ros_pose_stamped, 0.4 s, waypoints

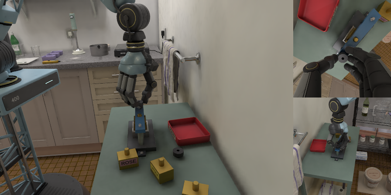R 639 5 109, -1 0 -100, -68 -74 1, 26, tips 0 -23 175, 30 17 176, 0 26 178, -30 18 176. Camera 819 -663 403, -21 90 -38, 98 20 -5
pose: {position: {x: 0.6388, y: 0.0050, z: 0.1092}, orientation: {x: 0.932, y: -0.363, z: -0.002, w: 0.003}}
gripper: {position: 0.0259}
thumb: {thumb_x: 0.0000, thumb_y: -0.0235, thumb_z: 0.1751}
index: {index_x: 0.0303, index_y: 0.0174, index_z: 0.1760}
middle: {middle_x: 0.0000, middle_y: 0.0257, middle_z: 0.1783}
ring: {ring_x: -0.0303, ring_y: 0.0175, ring_z: 0.1760}

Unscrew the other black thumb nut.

pose: {position: {x: 0.6370, y: 0.0047, z: 0.1103}, orientation: {x: 1.000, y: 0.028, z: -0.001, w: 0.001}}
gripper: {position: 0.0109}
thumb: {thumb_x: 0.0000, thumb_y: -0.0182, thumb_z: 0.1737}
index: {index_x: 0.0303, index_y: 0.0189, index_z: 0.1765}
middle: {middle_x: 0.0000, middle_y: 0.0178, middle_z: 0.1764}
ring: {ring_x: -0.0303, ring_y: 0.0190, ring_z: 0.1765}
